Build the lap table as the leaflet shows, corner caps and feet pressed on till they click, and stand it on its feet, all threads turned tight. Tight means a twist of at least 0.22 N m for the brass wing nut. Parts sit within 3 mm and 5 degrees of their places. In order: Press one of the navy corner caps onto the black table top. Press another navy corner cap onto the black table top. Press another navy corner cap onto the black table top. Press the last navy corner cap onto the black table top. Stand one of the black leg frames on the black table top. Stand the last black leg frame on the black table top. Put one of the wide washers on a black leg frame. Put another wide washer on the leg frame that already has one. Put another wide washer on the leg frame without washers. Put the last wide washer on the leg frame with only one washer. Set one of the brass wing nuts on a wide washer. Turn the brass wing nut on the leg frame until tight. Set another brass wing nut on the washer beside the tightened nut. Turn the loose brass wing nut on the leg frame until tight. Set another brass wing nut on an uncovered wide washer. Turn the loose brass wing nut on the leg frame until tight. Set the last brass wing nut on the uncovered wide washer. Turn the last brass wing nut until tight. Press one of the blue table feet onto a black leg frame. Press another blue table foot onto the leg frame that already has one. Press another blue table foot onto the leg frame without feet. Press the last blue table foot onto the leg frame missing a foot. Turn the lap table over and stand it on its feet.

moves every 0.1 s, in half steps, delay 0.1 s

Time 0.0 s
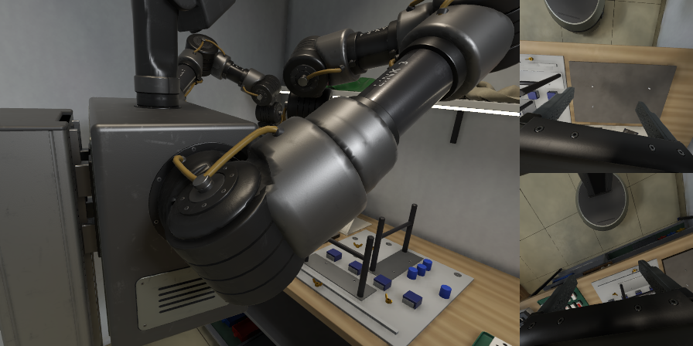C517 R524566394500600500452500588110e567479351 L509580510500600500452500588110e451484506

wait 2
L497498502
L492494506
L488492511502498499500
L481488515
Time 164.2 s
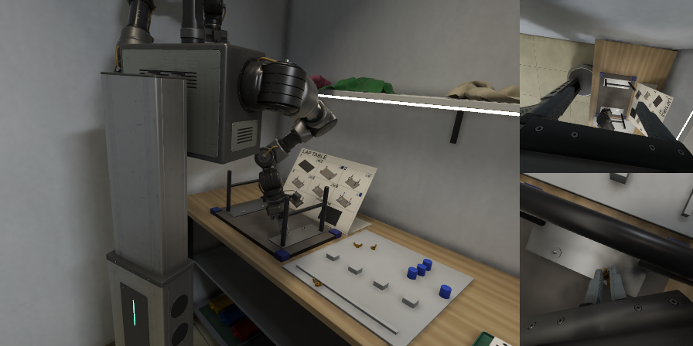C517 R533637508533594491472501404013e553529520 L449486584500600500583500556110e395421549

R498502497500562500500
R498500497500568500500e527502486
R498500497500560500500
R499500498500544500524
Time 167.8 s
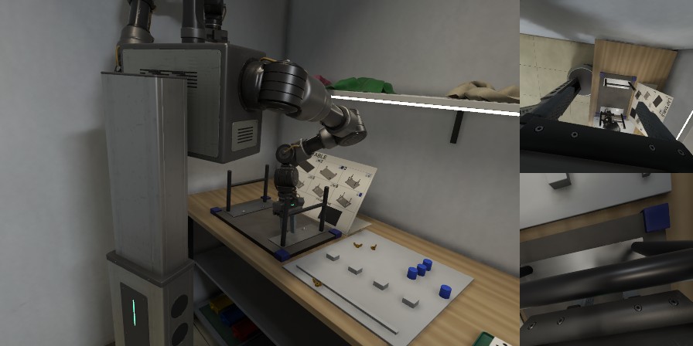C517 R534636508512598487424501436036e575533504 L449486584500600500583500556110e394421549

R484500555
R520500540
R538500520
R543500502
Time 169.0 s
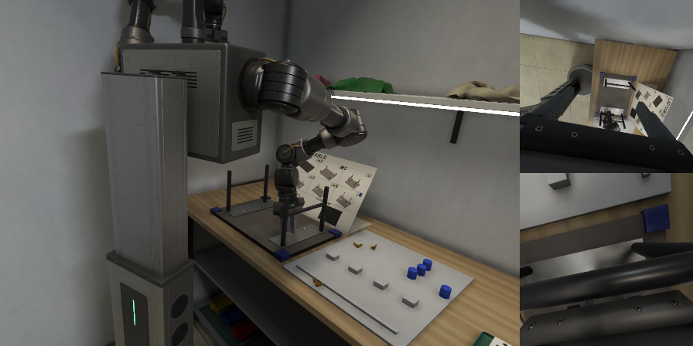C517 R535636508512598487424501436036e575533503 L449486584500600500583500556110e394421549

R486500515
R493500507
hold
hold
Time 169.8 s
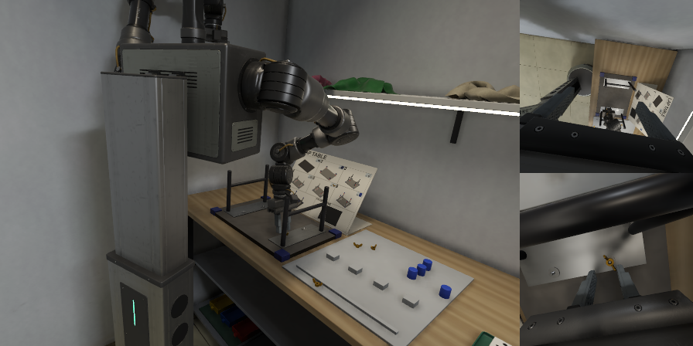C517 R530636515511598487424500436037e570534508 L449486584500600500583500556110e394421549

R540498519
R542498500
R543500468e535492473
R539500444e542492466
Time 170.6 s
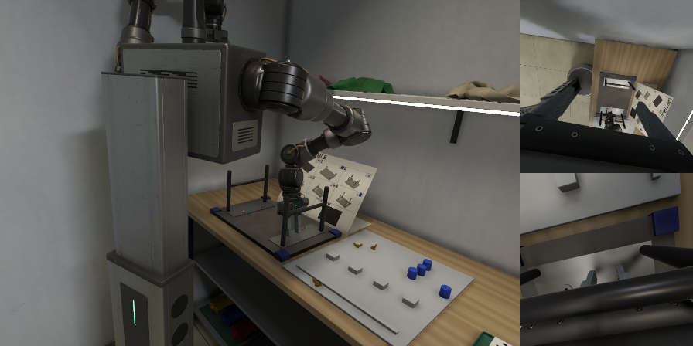C517 R538636508512599487423501436036e577532501 L449486584500600500583501556110e394421549

R466500511
R475500517497496499500
R486502507494478495500
R494504495488456486492
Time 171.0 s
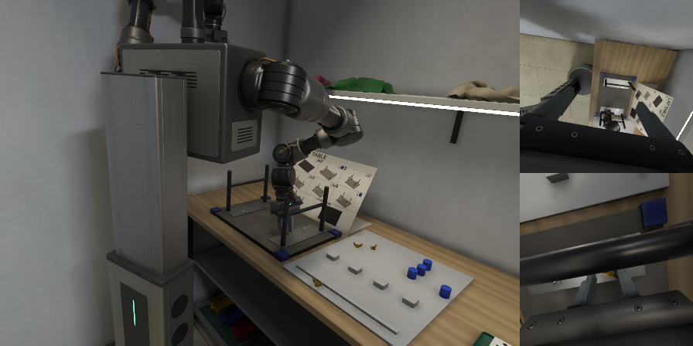C517 R533636509513598486425500434037e573534505 L449486584500600500583500556110e394421549

R500506493486442480500
R499504498487444482464e427502546
R500502500492464488500
R500500500497486495500
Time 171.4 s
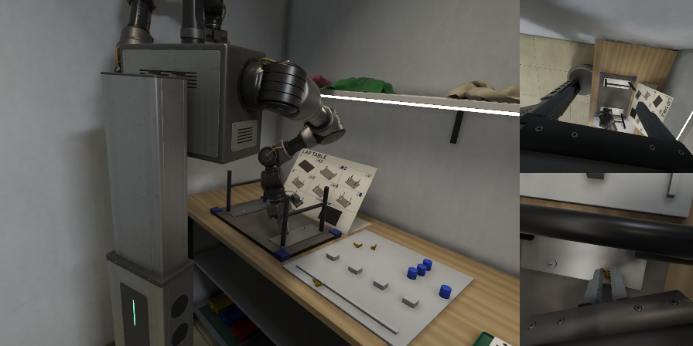C517 R532637509530594485455500410013e560535514 L448487585500600500583500556110e395421548

hold
hold
hold
hold
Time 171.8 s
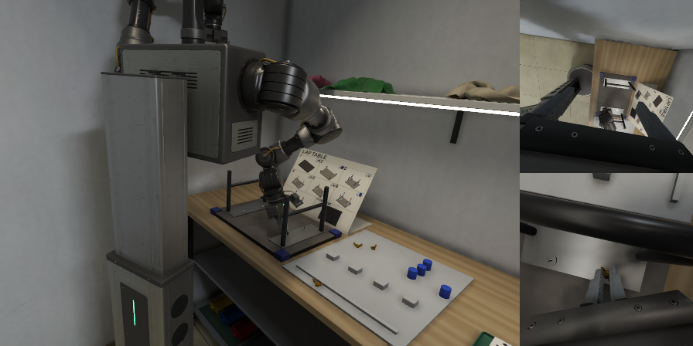C517 R532637509531594486458500409012e557535516 L449486584500600500583500556110e395421548

R502500499500516500500
R502500499500532500500
R502500499500540500500
R502500499500540500500
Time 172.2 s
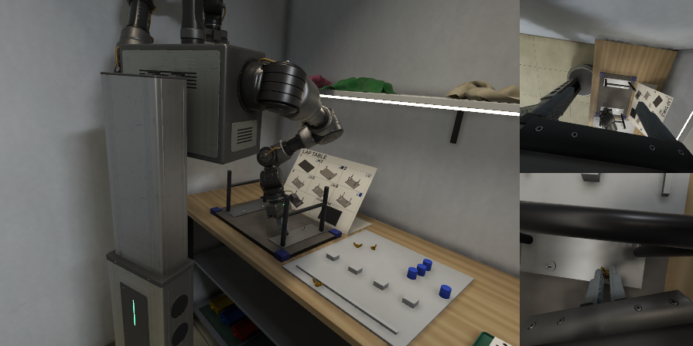C517 R532637508528594481445500416012e558535515 L448486584500600500583500556110e395421548

R502500499502540499500e513496494
R501500497502542499500e506486501
R501500497499542498500
R501500497499542498500
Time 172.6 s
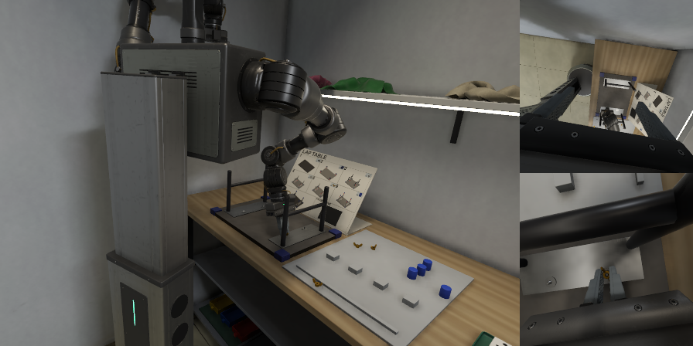C517 R532637508522594474424500435012e561534514 L448486584500600500583500556110e394421549

R499500498500542500500
R499500498502540499500
R500500500502532499500
R502500499500522500500
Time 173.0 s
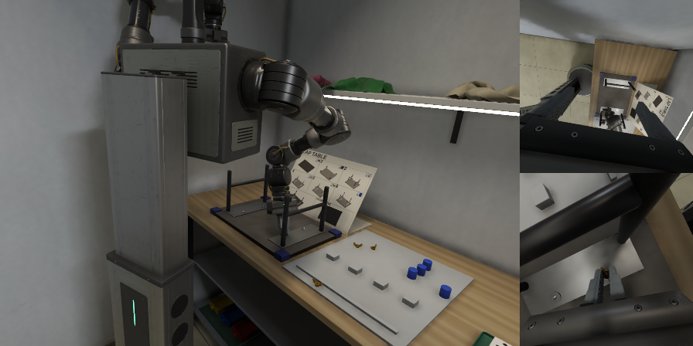C517 R532637508515594469410500457012e564534511 L449486584500600500583500556110e394421549

R502500499500518500500
R500500500500498500500
hold
hold
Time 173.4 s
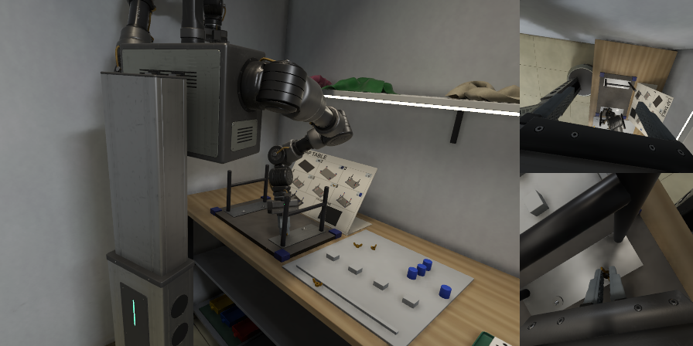C517 R532637508513594468408500462012e566535510 L449486584500600500583500556110e394421549

hold
hold
R500500500500498500518
hold
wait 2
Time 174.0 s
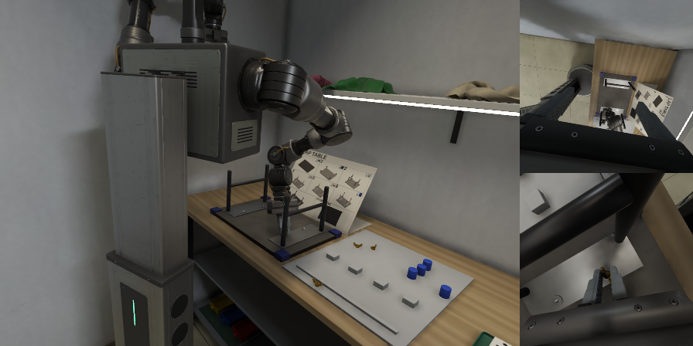C517 R532637508513594468408500461023e565535510 L449486584500600500583500556110e394421549

hold
hold
R500496500
R500480500
R500460500
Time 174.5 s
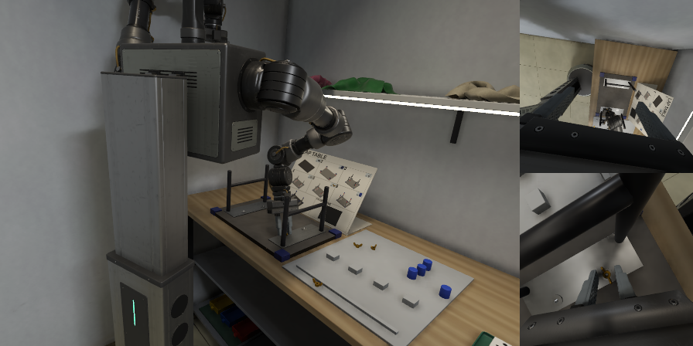C517 R532637508513594468408500461030e565535510 L449486584500600500583500556110e394421549

R506440501499494496500e497438524
R512420504498486487500e474414543
R527396508495472475500e437378563
R544380511489460464500e406364568
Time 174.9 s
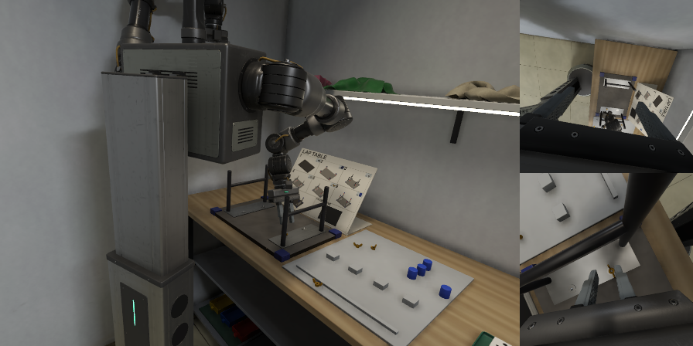C517 R534623509521593469411505454030e564523515 L449486584500600500583501556110e394421549

R561376514487454460500e398364553
R568378514488454465500e423380529
R573384508489458481500e468380500
R579390501493462497500
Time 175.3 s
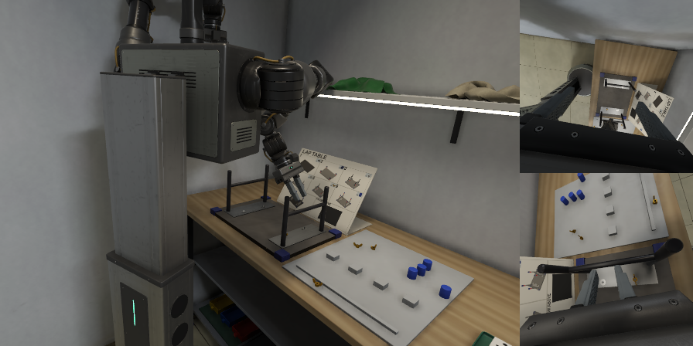C517 R546597511552581474434520428030e547496526 L448487585500600499583500556110e395421549

R580400493503468518500
R580414489509470530500
R579440484515472539500
R575476482517472539500
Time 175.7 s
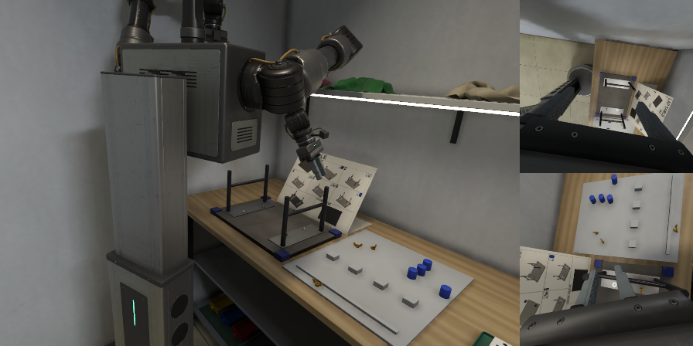C517 R562578510545589489450515414030e563471511 L449487585500600500583500556110e394421549

R575522482518472534500e667546323
R573560483517470525500e654612325
R571590483514474513500e612644356
R572606484507478503500e572646389
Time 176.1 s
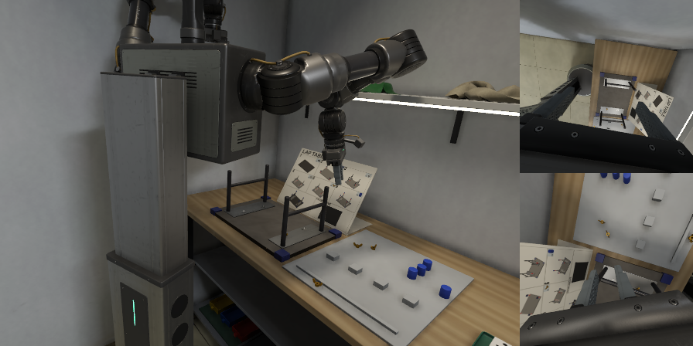C517 R577584506524597508465517408030e596477475 L449486584500600500583500556110e394421549

R567614488497482495500
R564616490489486491500
R559618493481490486500e495594518
R557618495476492487500e485594535
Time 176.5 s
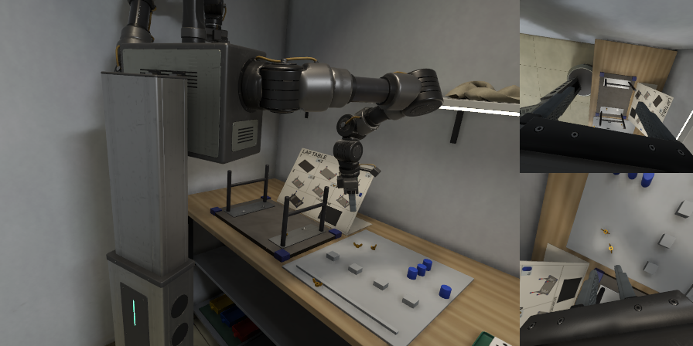C517 R591607503526596508477514404030e606502461 L449486584500600500583500556110e394421549

R545612495478494489500
R532596500482496491500
R514572500
R502544499496498498500
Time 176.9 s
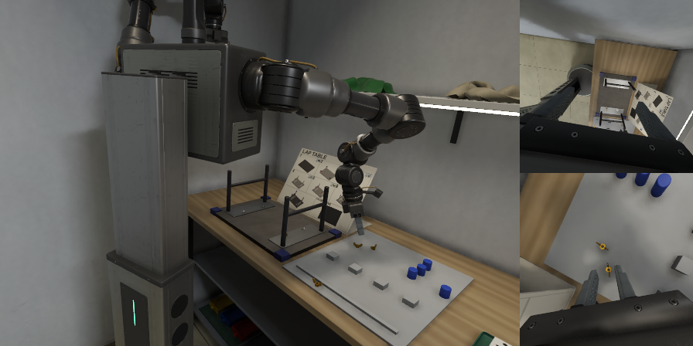C517 R600629502533594494481500402030e602519469 L449486584500600500583501556110e394421549

R497522499
R497510499
R498504501
hold
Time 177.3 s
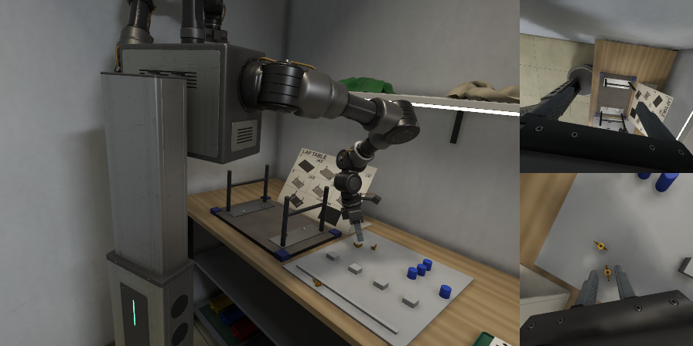C517 R600633502533594494482500402030e600523471 L448486584500600500583500556110e395421549

hold
hold
hold
R500512500502506499500
R500528500502512499500
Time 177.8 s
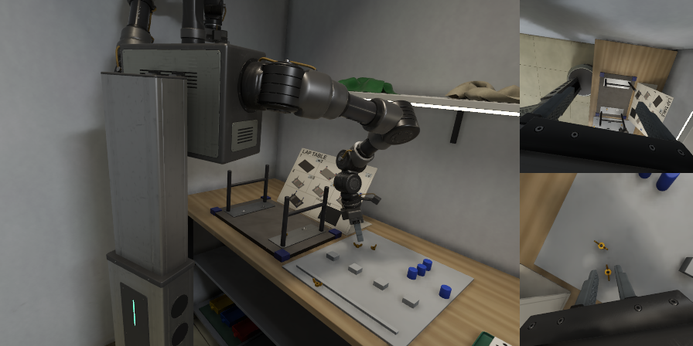C517 R600633502533594494482500402030e600523471 L449486584500600500583500556110e394421549

R500534500
R500530500500504500492
R502522499
R499514498
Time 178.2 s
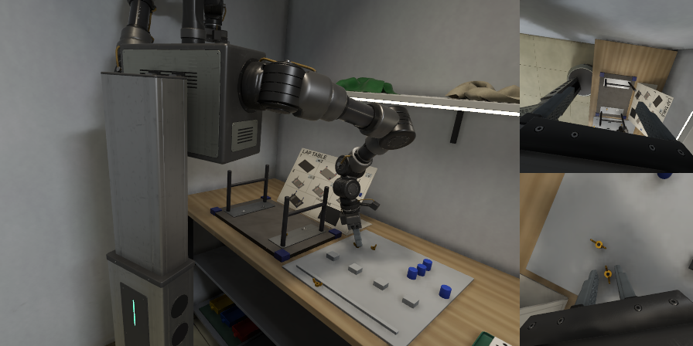C517 R600639502533594492476500403030e598528472 L449486584500600500583500556110e394421549

R500506500
hold
hold
R500500500500500500478
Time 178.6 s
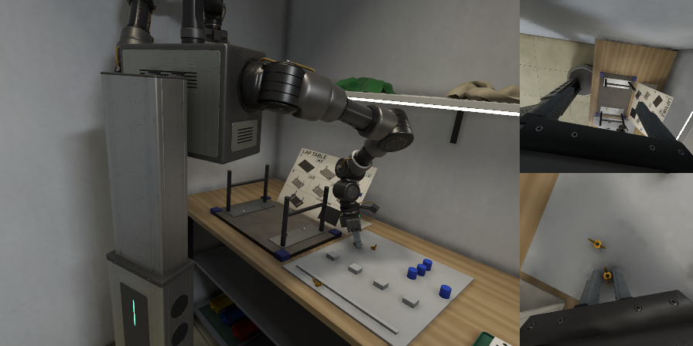C517 R601641502533594492476501403022e598529473 L449486584500600500583500556110e394421549

hold
hold
hold
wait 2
R499480498
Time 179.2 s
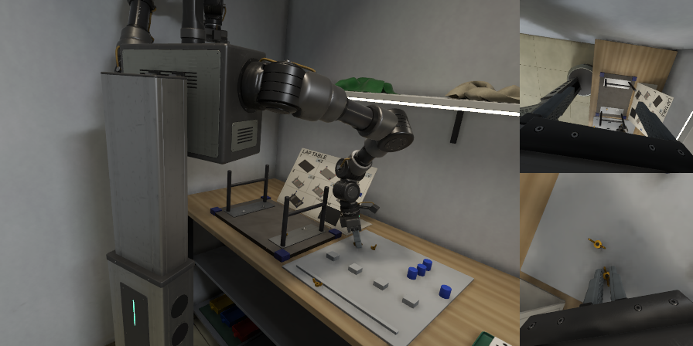C517 R601641502533594492476501403013e598529473 L449486584500600500583500556110e394421549

R497454499
R495418503502500499500e518444490
R491392504503498498500e521428485
R485374506508494497500e521416481
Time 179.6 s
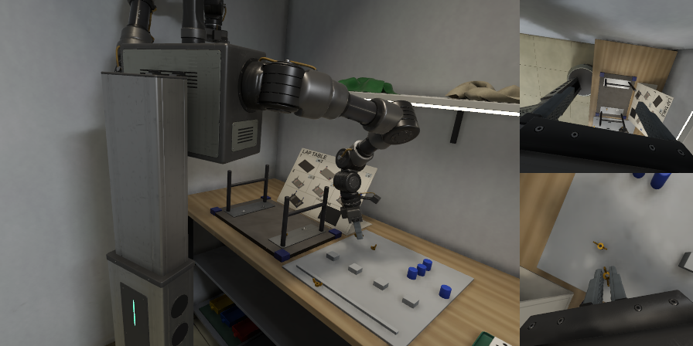C517 R600629503534594494477502403013e600523471 L449486584500600500583500556110e394421549

R479368505509494496500
R475366505509492496500
R473366507508492494500e500398500
R475368505504492492500e484376523
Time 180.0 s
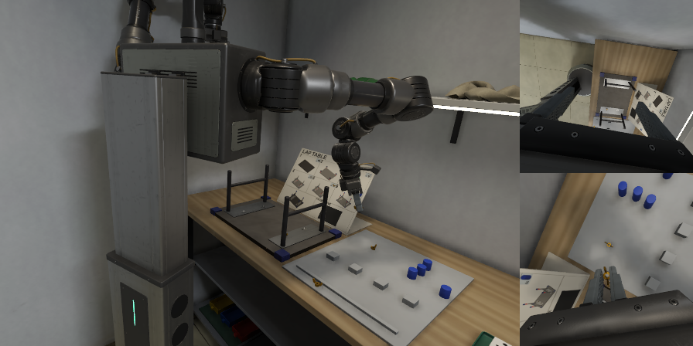C517 R595602504537593502482509402013e604506466 L449486584500600500583500556110e394421549

R472370505502494489500e469364536
R463382506499496484500e439360569
R454402510494500477500e401366610
R447442518491504470500e367408653
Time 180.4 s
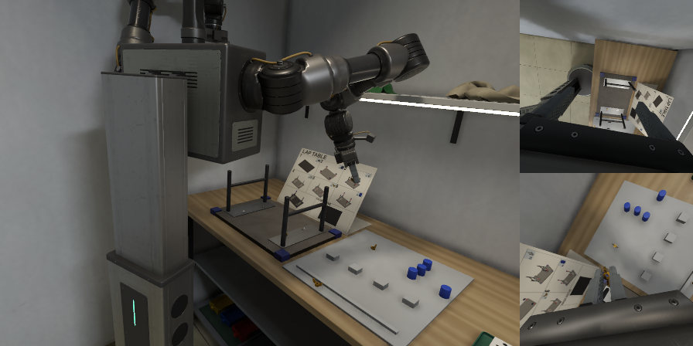C517 R589576505545589506487513402013e598479474 L449486584500600500583501556110e394421549

R440478522490508465500e349472668
R431514531488510462500e333532674
R421544538490512461500e312580664
R415570542492512467500e308594633
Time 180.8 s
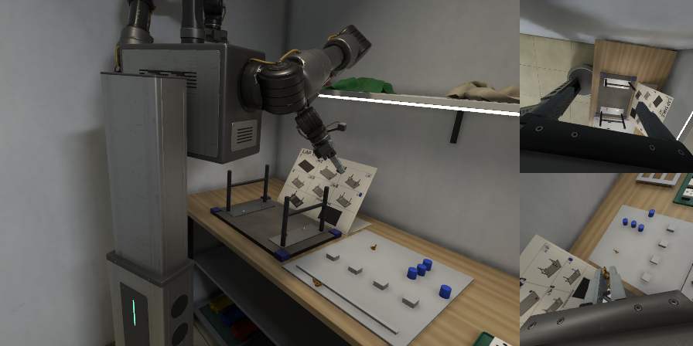C517 R576574511566575496484508402013e568471507 L448486584500600500583500556110e395421549

R415588542495510479500e334598591
R426604541498508501500e410590545
R441618538501506526500e498576511
R461630535503504547500e575568485
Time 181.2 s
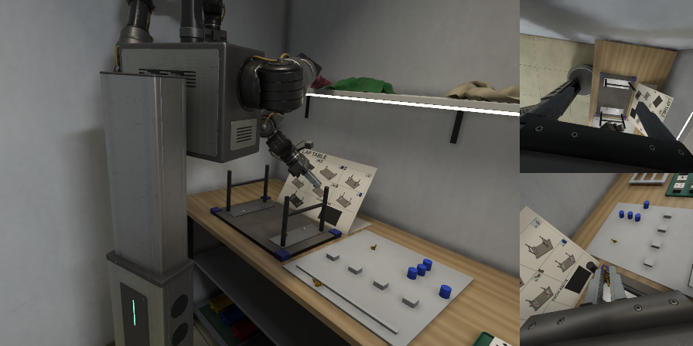C517 R559593520572568488478507403013e537491528 L448487585500600500583500556110e394421549

R474638530506502561500e626572461
R485634525508502560500e645588439
R493624517508502546500e625610431
R498596508505500525500e584602439
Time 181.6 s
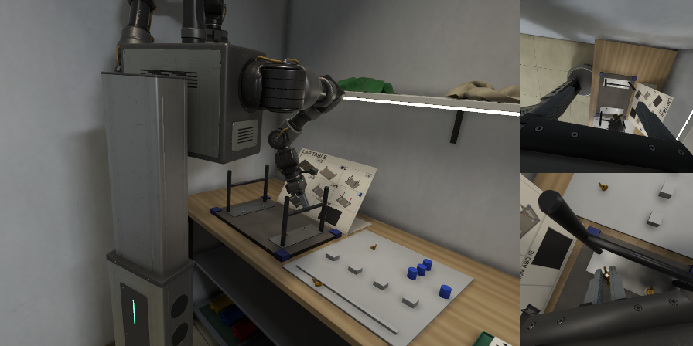C517 R554621526541591489473500404013e557508522 L449486584500600500583501556110e394421549

R500564500504498512500e544580458
R500534500e520544476
R501514502e508518490
R501506502e502508496
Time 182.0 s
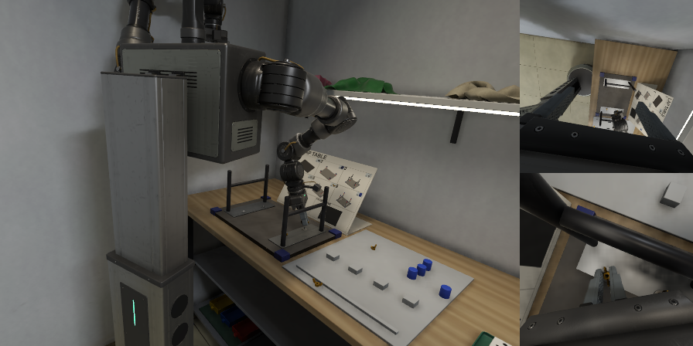C517 R553634526533594491474500403013e567524513 L448486584500600500583500556110e394421549

hold
hold
hold
hold
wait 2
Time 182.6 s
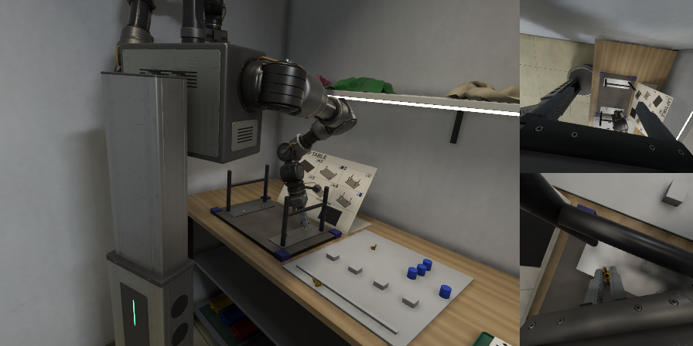C517 R554634526533594491474500403013e568525512 L449486584500600500583500556110e394421549

hold
R499502498
R499506498
R499508498
R500508500
R500508500
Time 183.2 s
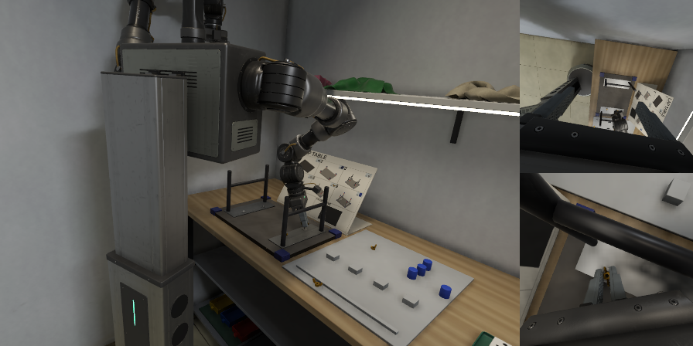C517 R553635526533594491474500403013e567526512 L449486584500600500583500556110e394421549

R500508500
hold
R499504498
hold
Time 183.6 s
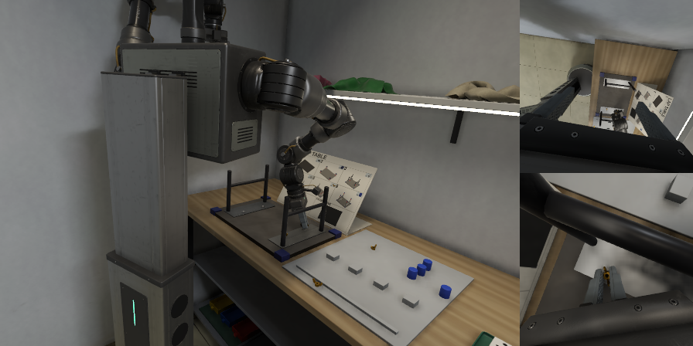C517 R554636526533594491474500403013e567527512 L449486584500600500583500556110e394421549

hold
R499502498500522500500
R499502496500546500500
R499502496500562500500
R498502497500570500500
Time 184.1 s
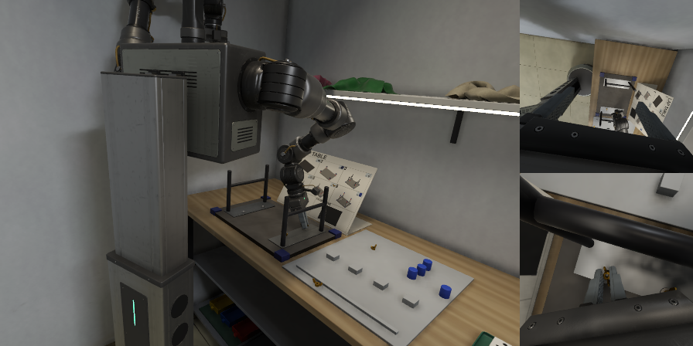C517 R554637526532594486460500408013e567529512 L449486584500600500583500556110e394421549

R498502497500562500500
R498500497500546500524
R499500498500524500500
R499500498500510500500
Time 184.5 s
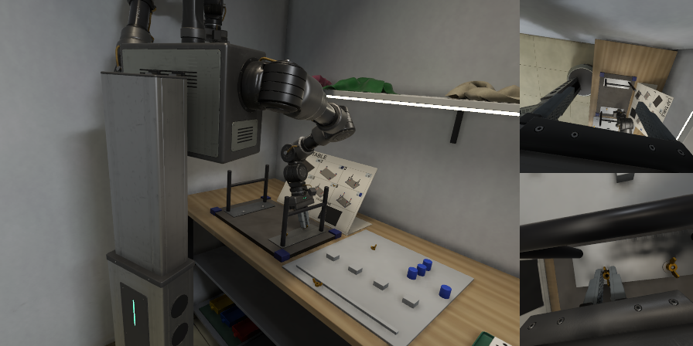C517 R553637525524594475426500433013e567532510 L449486584500600500583500556110e394421549

hold
R500498500502500503500
R499500498515500514500e544486472
R499498496526500521500
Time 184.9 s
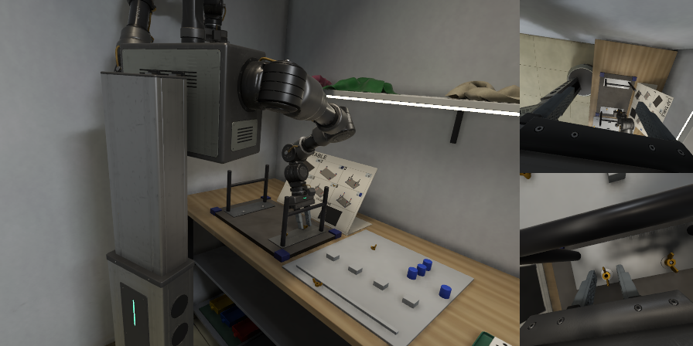C517 R553637525522594474423500436037e568532510 L448486584500600500583500556110e394421549

R507498478521500517500
R508498463
R491500460502500503500
R469500470
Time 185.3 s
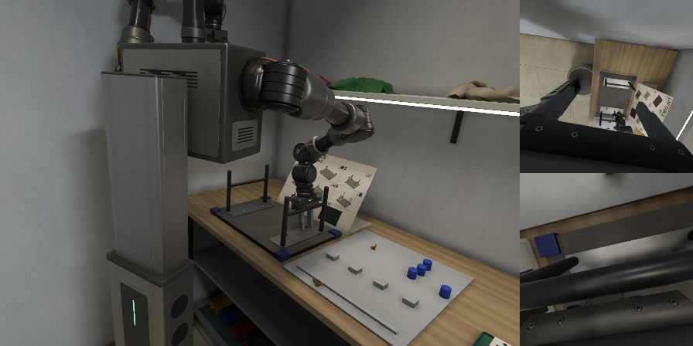C517 R554636521512598487423501436037e580529500 L449486584500600500583500556110e394421549

R461500486
R457500498
R458500527
R462500553
